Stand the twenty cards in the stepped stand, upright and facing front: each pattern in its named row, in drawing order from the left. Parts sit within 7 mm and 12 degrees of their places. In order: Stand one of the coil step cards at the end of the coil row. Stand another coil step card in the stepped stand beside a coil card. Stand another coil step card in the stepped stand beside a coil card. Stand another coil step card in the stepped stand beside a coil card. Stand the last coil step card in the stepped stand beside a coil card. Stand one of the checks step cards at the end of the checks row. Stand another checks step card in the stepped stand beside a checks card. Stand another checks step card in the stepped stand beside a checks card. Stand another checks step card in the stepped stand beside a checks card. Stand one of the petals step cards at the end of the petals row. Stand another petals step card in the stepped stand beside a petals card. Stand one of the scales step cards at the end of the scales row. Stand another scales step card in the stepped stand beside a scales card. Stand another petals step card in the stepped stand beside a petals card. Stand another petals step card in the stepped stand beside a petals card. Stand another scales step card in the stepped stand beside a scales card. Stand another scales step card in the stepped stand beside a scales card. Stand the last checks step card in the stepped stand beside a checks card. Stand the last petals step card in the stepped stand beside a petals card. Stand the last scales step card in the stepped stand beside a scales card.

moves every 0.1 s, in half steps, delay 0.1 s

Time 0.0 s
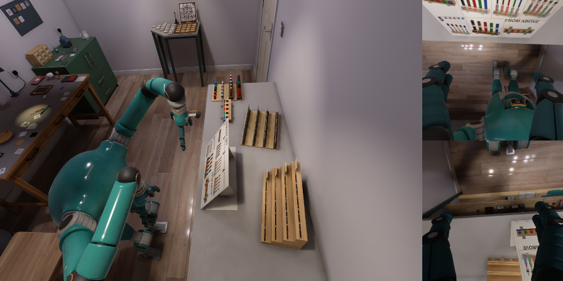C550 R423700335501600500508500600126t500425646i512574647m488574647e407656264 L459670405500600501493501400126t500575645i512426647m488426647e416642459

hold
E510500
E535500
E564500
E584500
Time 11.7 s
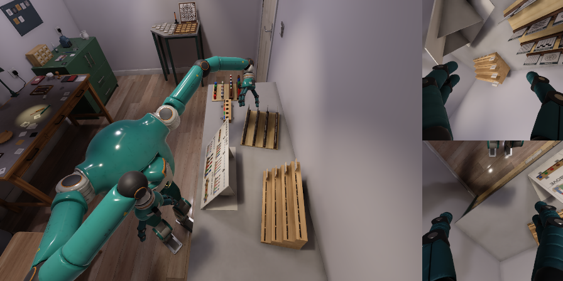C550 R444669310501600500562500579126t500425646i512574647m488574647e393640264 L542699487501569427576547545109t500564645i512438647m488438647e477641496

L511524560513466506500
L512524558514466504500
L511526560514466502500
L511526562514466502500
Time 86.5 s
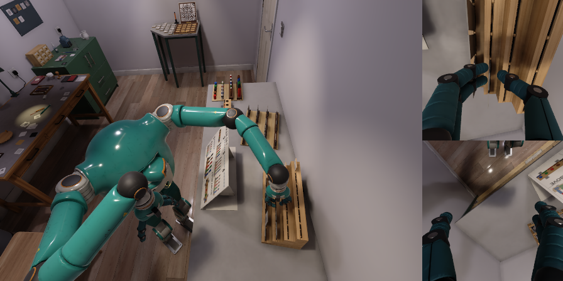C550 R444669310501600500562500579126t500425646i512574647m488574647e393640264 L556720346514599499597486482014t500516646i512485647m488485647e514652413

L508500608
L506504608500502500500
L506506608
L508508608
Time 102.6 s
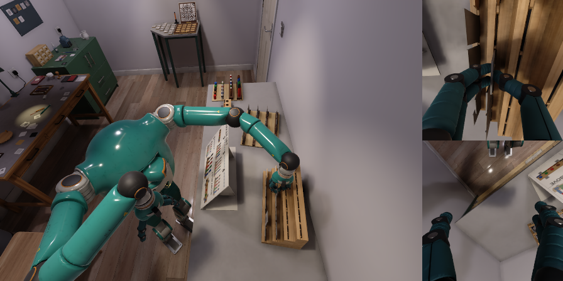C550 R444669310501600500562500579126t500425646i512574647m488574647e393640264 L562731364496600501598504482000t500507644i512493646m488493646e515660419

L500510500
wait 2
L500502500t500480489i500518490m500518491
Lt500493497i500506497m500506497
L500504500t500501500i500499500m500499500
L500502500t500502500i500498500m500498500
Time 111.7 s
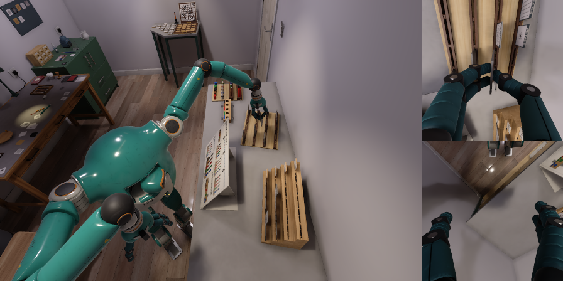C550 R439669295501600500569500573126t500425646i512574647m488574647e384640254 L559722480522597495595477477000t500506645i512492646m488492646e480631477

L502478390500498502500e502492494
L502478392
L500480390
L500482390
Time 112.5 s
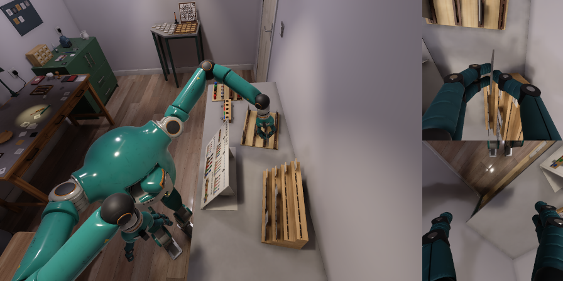C550 R439669295501600500569500573126t500425646i512574647m488574647e384640254 L560713432521598496595479478000t500506645i512492646m488492646e486630473

L502486390500500502500
L502488390
L502492390500498502500
L502494390e565560446
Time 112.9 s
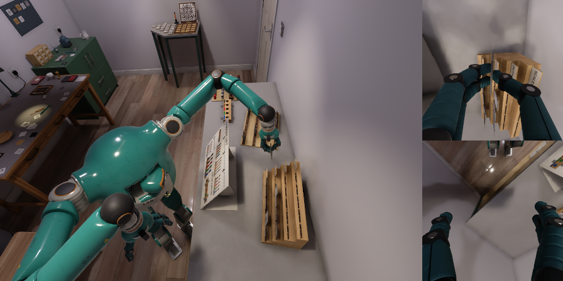C550 R439669295501600500569500573126t500425646i512574647m488574647e384640254 L560710407520598496596480479000t500506645i512492646m488492646e498641467

L502494388
L500494388
L500500388500498502500
L502496388t500474484i500524487
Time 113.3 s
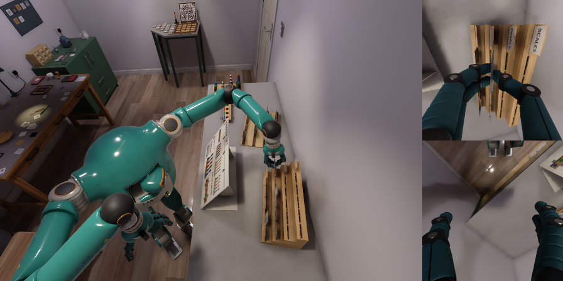C550 R439670295501600500569500573126t500425646i512574647m488574647e384640254 L560709383519598496596481480000t500506645i512492646m488492646e512654453

L502496388e538522402
L500498390e530512400
L500498390500498500500
L502498390
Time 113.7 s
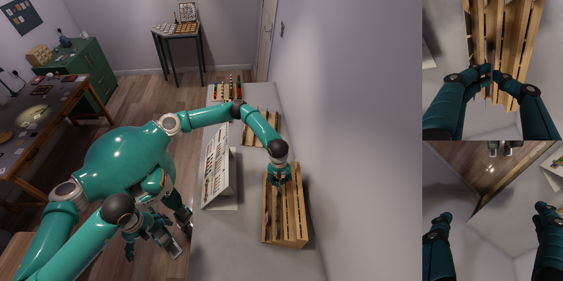C550 R439669295501600500569500573126t500425646i512574647m488574647e384640254 L560708358518598496596481480000t500506645i512492646m488492646e520660432

L502502388
L502506388500500500500
L502508390
L502518398498500500500
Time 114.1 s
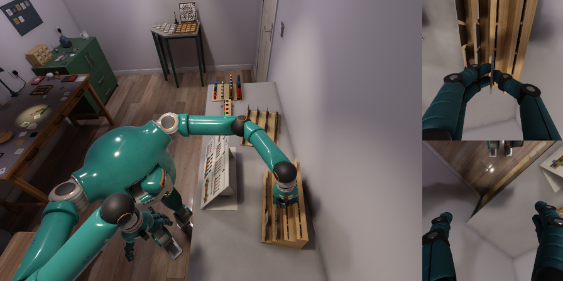C550 R439669295501600500569500573126t500425646i512574647m488574647e384640254 L561709334517598497597482481000t500506645i512492646m488492646e522662407

L501530410
L501538442
L501536474
L502522496
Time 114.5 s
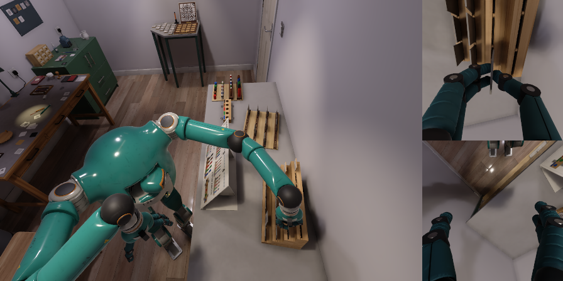C550 R439670295501600500569500573126t500425646i512574647m488574647e384640254 L561715317517598496597482481000t500506645i512492646m488492646e517664387

hold
L500500500
hold
hold
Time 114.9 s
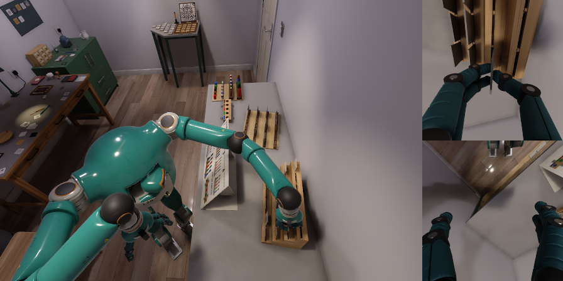C550 R439669295501600500569500573126t500425646i512574647m488574647e384640254 L561717317518598496597482481000t500506645i512492646m488492646e517666386

L500506500502496498500
L500510500502496496500
L498514498502498498500
L500516498
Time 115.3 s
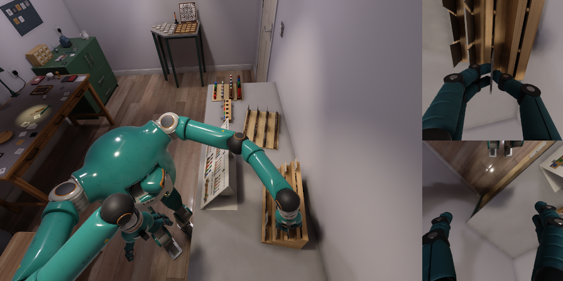C550 R439669295501600500569500573126t500425646i512574647m488574647e384640254 L561719317519598497596480483000t500506645i512492646m488492646e517666386

L500518500
L502516500
L506512500
L508508498
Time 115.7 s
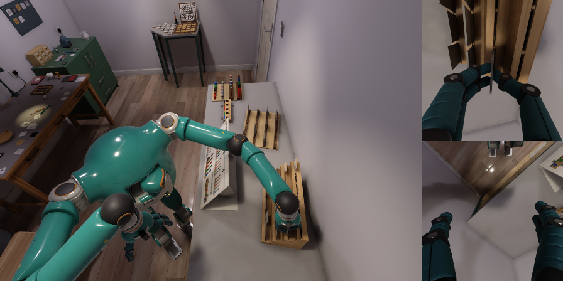C550 R439669295501600500569500573126t500425646i512574647m488574647e384640254 L561722317519598498597481483000t500506645i512492646m488492646e516668385

L508508498
L510508497
L508506498500500498500
hold
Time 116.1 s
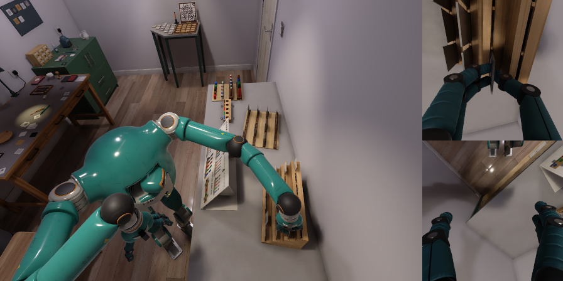C550 R439669295501600500569500573126t500425646i512574647m488574647e384640254 L563724317519598498597481483000t500506645i512492646m488492646e516669384

hold
hold
Lt500486493i500513494m500512495
L502504500t500499500i500501500m500501500
Lt500501500i500499500m500499500
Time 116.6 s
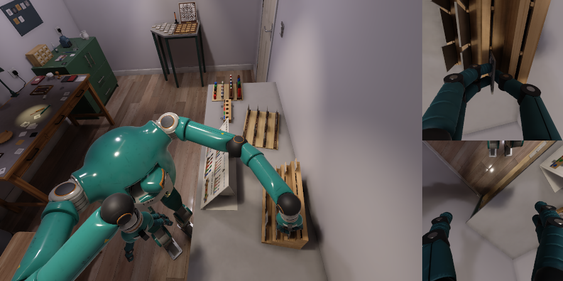C550 R439669295501600500569500573126t500425646i512574647m488574647e384640254 L563724317520598498597480483000t500507645i512492646m488492646e516669384

L500504500t500502499i500497500m500497500
L500500500t500503499i500496500m500496500
L500492500t500507499i500494500m500493500
L500476500t500507500
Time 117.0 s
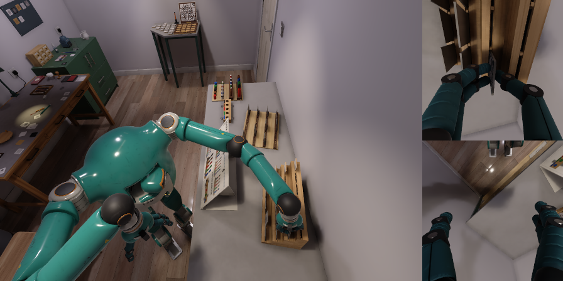C550 R439670295501600500569500573126t500425646i512574647m488574647e384640254 L563724317520598498596480483004t500510645i512489646m488489646e516669384

L500462502m500497500
L501450510
L505446524
L513458553
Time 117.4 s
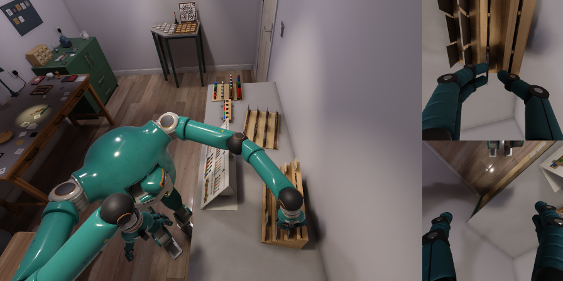C550 R439669295501600500569500573126t500425646i512574647m488574647e384640254 L563715318520598498596480483014t500516645i512485647m488485646e516665385

L519476581
L522492599
L522496605
L522502607500502502500
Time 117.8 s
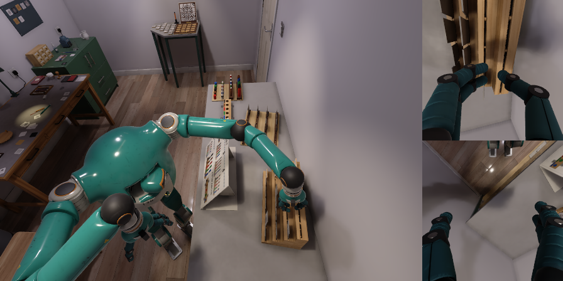C550 R439669295501600500569500573126t500425646i512574647m488574647e384640254 L568710336520598498596480483015t500517645i512485647m488485646e521662400

L520506607
L518510607
L516512605500502500500
L516512605
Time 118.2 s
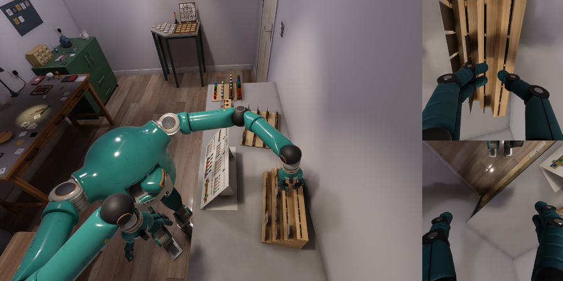C550 R439669295501600500569500573126t500425646i512574647m488574647e384640254 L572712360519598497596480482015t500517645i512485647m488485646e522662422

L514514607
L512516607
L510516607500502500500
L508518607
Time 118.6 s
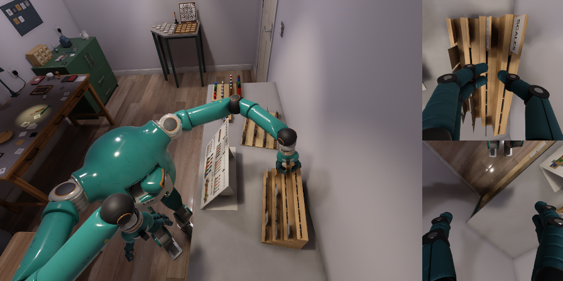C550 R439669295501600500569500573126t500425646i512574647m488574647e384640254 L575715383520598497596480481015t500517645i512485647m488485646e518660441

L508518607500502500500
L506516607
L504516606500502500500
L502516606
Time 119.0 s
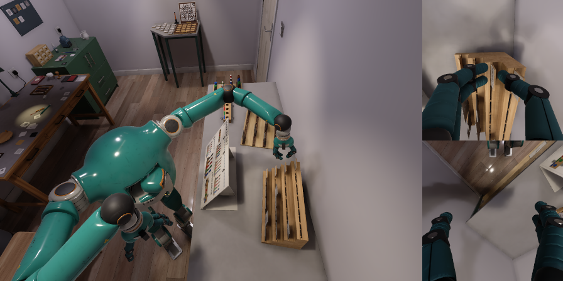C550 R439669295501600500569500573126t500425646i512574647m488574647e384640254 L576719407520598497596480480015t500517645i512485647m488485646e510655457

L502516606
L500514608500502500500
L498514608
L496512606
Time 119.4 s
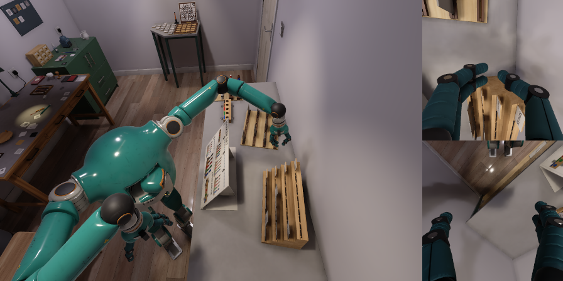C550 R439669295501600500569500573126t500425646i512574647m488574647e384640254 L577722430519598496596480478015t500517645i512485647m488485646e502647466

L494512606
L494512608500502500500
L492512608
L490510608500502500500
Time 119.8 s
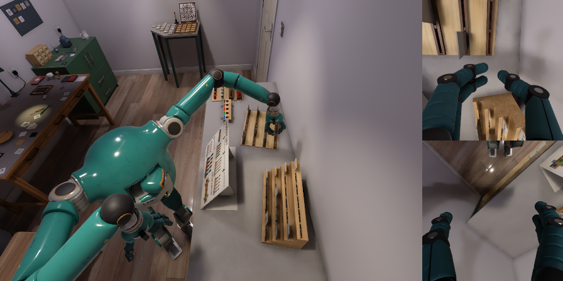C550 R439669295501600500569500573126t500425646i512574647m488574647e384640254 L575725454519598496595480478015t500517645i512485647m488485646e496641470

L488512607
L488516607
L486518603
L484528595500502500500
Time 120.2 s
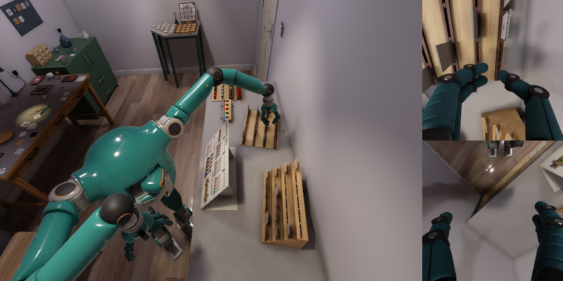C550 R439669295501600500569500573126t500425646i512574647m488574647e384640254 L573728478519598495595480477015t500517645i512485647m488485646e494639471

L487538583
L491540556
L497534526
L497520510
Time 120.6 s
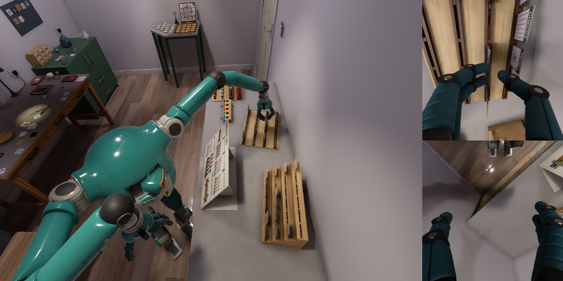C550 R439669295501600500569500573126t500425646i512574647m488574647e384640254 L570735493519598495595480476015t500517645i512485647m488485646e496644472

hold
L500500500
hold
L502504498
L502520500
